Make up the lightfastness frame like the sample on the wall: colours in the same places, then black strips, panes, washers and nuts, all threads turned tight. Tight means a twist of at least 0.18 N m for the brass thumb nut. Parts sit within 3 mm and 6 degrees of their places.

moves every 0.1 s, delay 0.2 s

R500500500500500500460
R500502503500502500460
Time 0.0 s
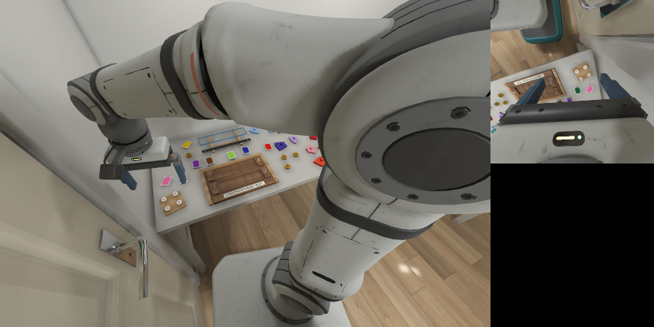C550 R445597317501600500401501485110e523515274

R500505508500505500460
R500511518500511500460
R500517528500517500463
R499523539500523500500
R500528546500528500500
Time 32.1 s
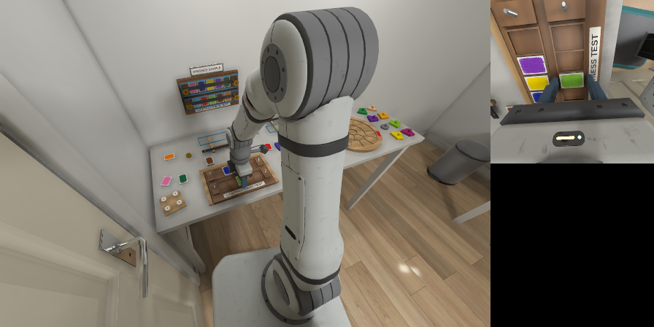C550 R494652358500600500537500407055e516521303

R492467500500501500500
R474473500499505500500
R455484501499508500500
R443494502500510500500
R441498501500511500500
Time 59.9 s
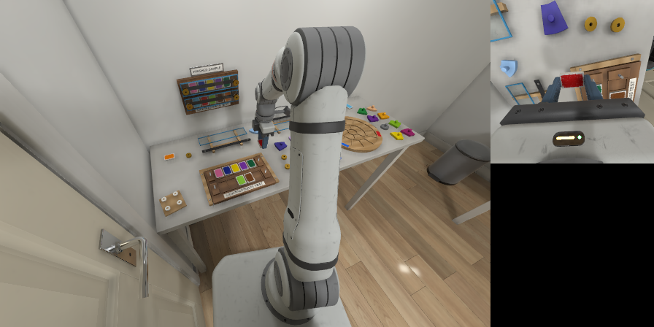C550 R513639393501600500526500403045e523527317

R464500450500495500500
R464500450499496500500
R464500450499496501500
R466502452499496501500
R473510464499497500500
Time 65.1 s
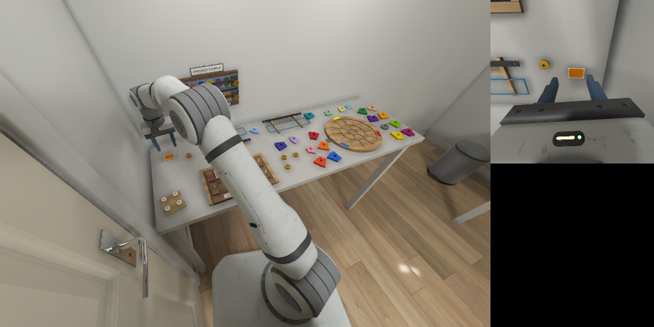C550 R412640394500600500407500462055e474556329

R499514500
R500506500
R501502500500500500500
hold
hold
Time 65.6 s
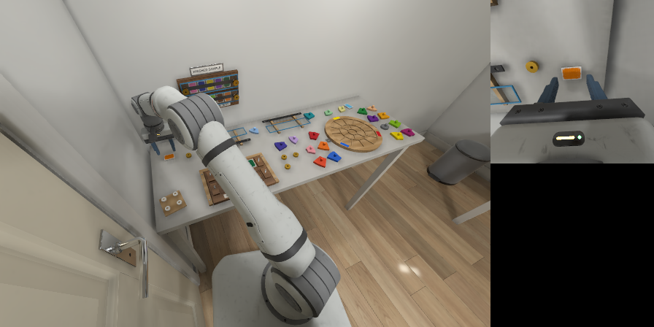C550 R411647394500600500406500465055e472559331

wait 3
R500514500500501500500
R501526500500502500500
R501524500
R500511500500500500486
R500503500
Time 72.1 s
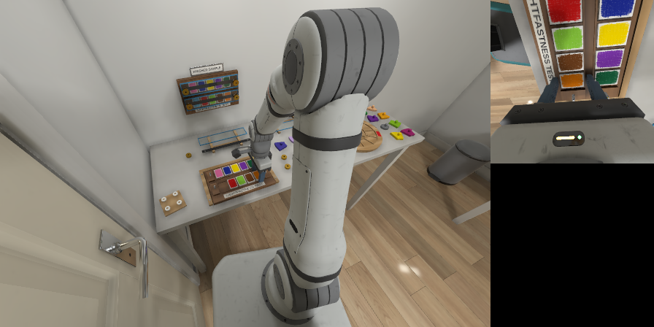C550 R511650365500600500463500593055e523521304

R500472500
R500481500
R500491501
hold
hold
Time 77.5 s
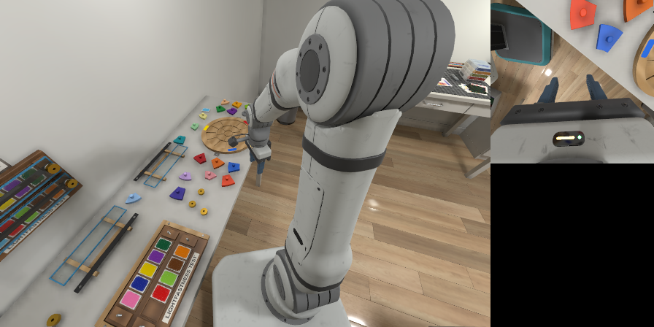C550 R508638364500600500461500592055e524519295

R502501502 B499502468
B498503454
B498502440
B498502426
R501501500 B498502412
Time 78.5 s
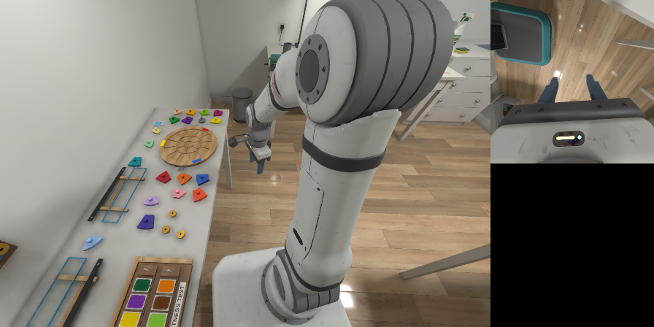C549 R509638365500600501461499592055e525518297

B496498399
B498494412
B498494421
R498500499 B497494430
B499491447
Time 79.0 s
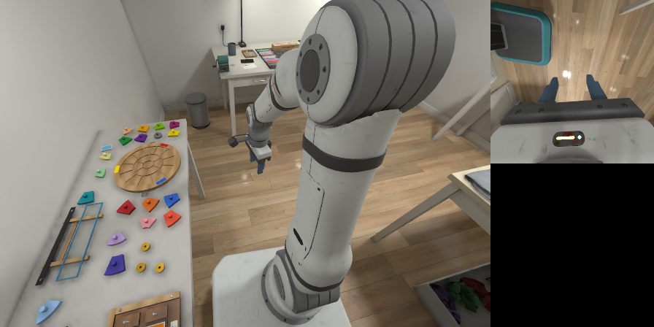C550 R509638364500600500461500592055e524519295

B499492463
R498499499 B502491476
B508491486
R500501501 B515491493
R499501500 B523491500
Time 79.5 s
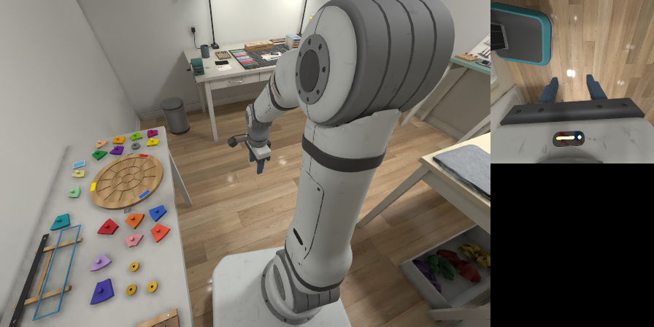C550 R508638365500600501461499592055e524518296

B532492508
B539493515
B543494517
B547495518
B551495518
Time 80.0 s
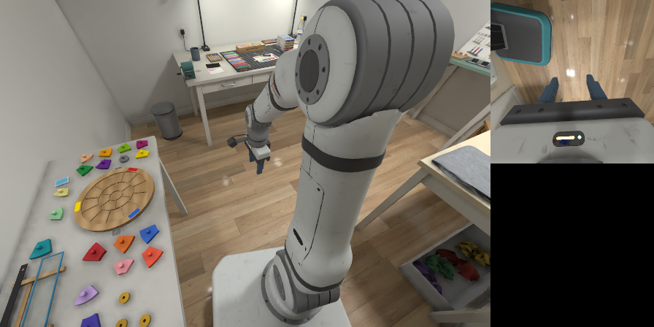C550 R508638364500600501461499592055e524518296

B552496518
B552497518
B551497518
B548498518
B543498518
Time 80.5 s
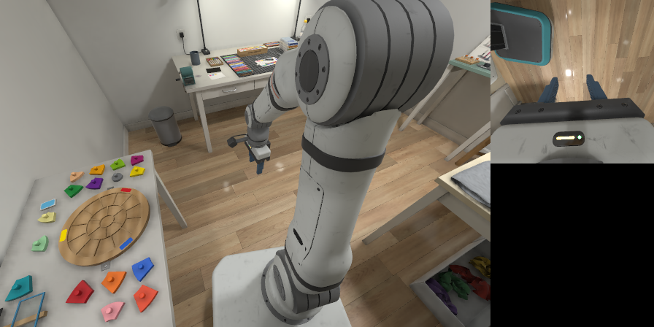C550 R508638365500600501461500592055e524518296

B537499518
B530499518
B523499518
B515500517
hold
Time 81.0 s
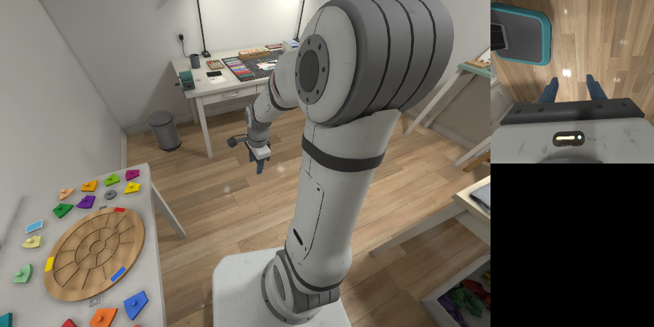C550 R508638364500600500461500592055e524518295

hold
hold
hold
hold
hold
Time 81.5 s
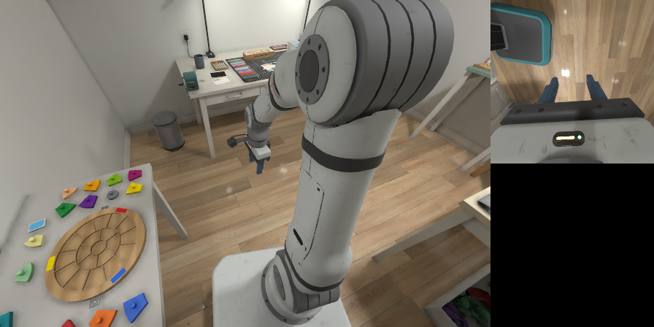C550 R508638364500600501461500592055e524518295

B500500500
B500500503
B501500507
B502500514
B502500522
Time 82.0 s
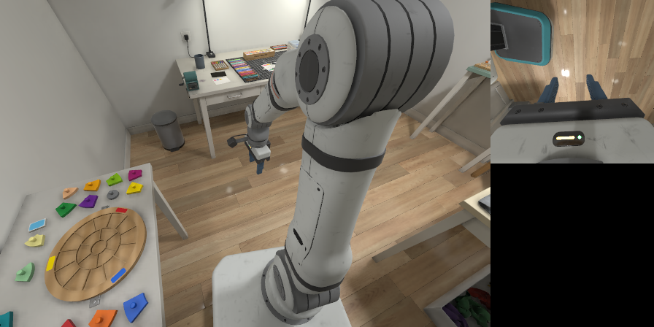C550 R508638364500600501461500592055e524518296

B503500530
R499500500 B504501538
B505501546
B505501553
B506502560
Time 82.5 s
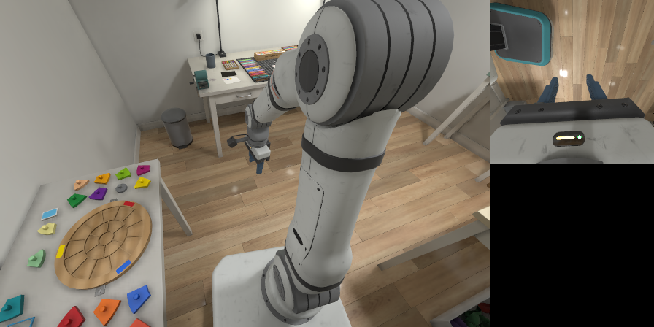C550 R508638365500600501461500592055e524518296

B507503567
R499500500 B507503572
B507503577
B508505581
B508505587
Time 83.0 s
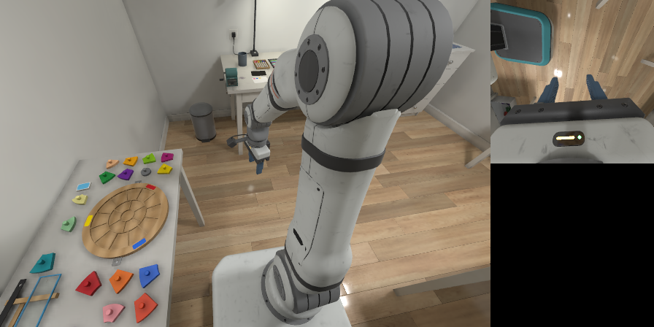C550 R508638365500600501461499592055e524518296

B509506590
R500500499 B510508594
B510509595
B509508596
B512512597
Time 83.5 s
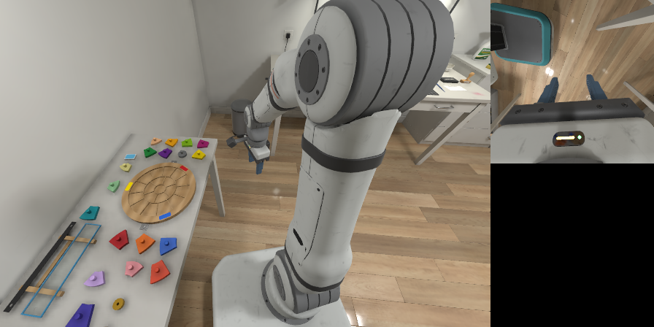C550 R508638364500600500461500592055e525518295

R497501502 B514513593
B510509590
B512513592
B513516587
B511512587
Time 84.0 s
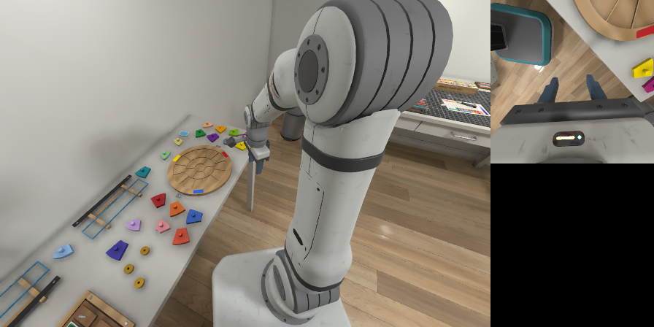C549 R507638365500600501461499592055e523518296

B513515590
B515518588
B510513585
B513518585
B515521579
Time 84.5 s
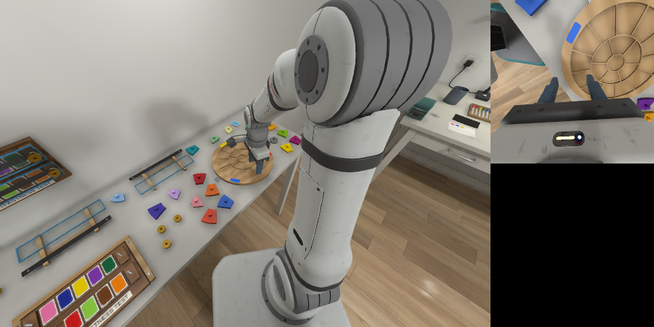C549 R507638365500600501461499592055e522519297

B511515575
B511518575
B510521575
B507518579
B509522579
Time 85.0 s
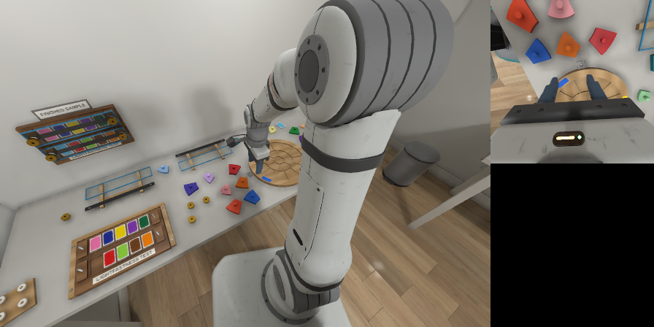C550 R508639364501600500461500592055e526518294

B509525572
B506521568
B506525562
B506527557
B503525556
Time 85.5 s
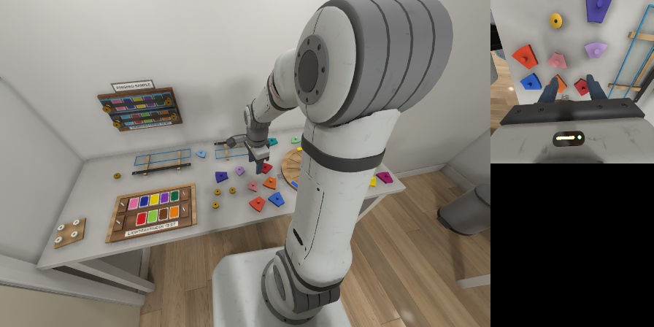C550 R507638365500600501461499592055e523518296

B504528553
B504530547
B503529547
B504531543
R499501501 B505532536
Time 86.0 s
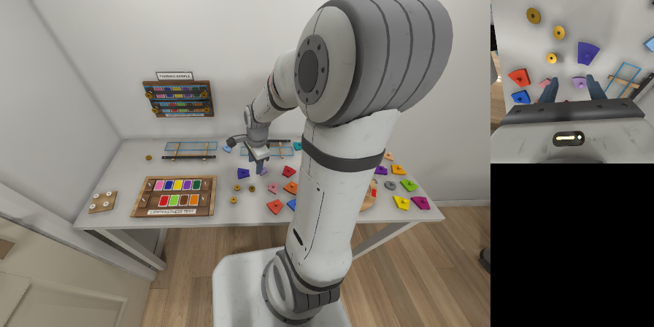C549 R507638365500600501461499592055e523519296

B504531533
B506532527
B506533520
B506533515
B505533508
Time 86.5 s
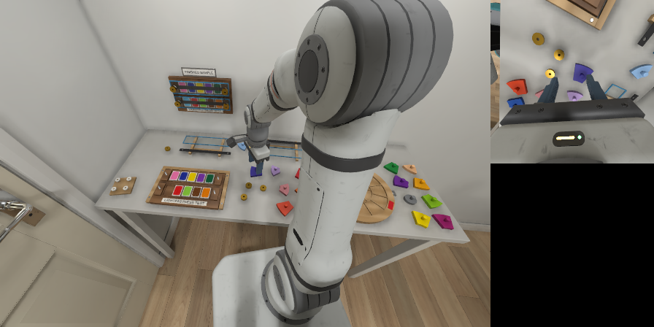C550 R508638364500600501461500592055e524518295

hold
R501500500
hold
hold
hold
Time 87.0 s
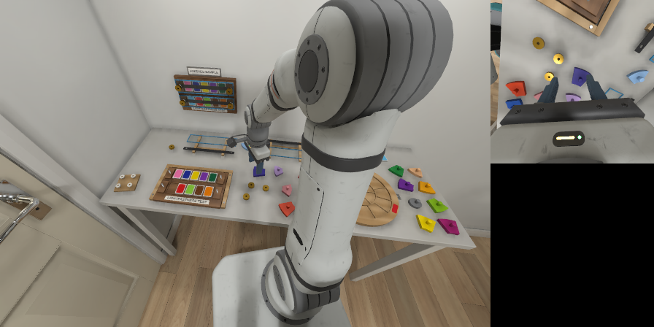C550 R508638364500600501461500592055e524518296

R505496501 B500500500
R511494502500501500500
R526494504500502500500
R542499511500504500500
R556501513500505500500
R562499511500505500500
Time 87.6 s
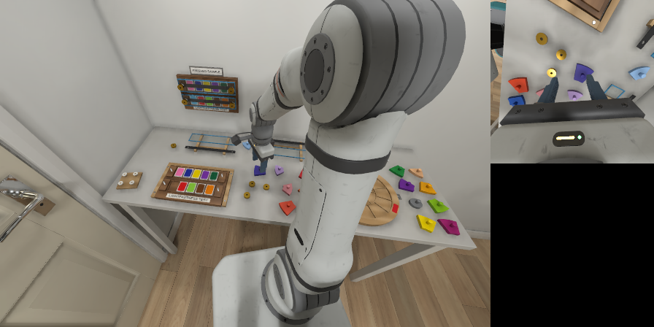C550 R516636366500600500463500593055e527518295

R564499512500505499500
R564500512500505499500
R564500512500504499500
R563500512500504499500
R563500513500505499500
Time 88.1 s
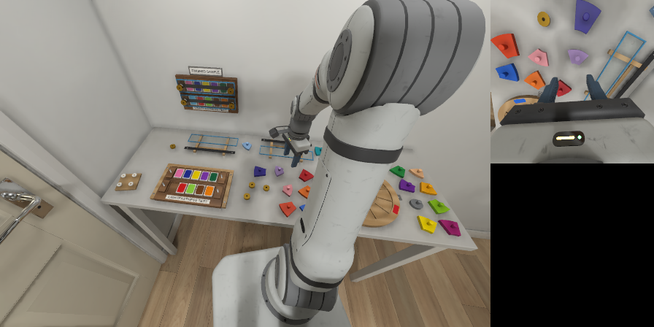C550 R549636373499600500472500596055e537520302

R563500513500505499500
R564500513500505499500
R563500513500505499500
R563501514500505499500
R563501513500504499500
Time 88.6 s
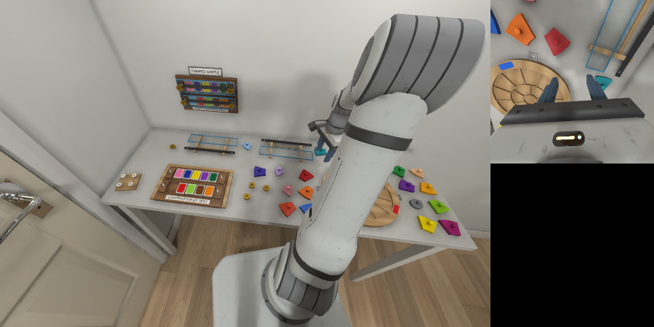C550 R582636379500600500481500598055e551526311

R563500513500504499500
R563500513500505500500
R563500513500505500500
R563500513500505499500
R563500513500505499500
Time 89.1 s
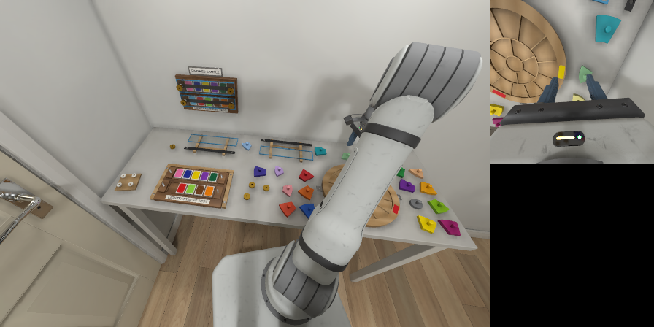C550 R616636387499600500489500599055e569538321

R562501513500505499500
R560503513500504499500
R555506511500504499500
R536516507
R515525503501501500500
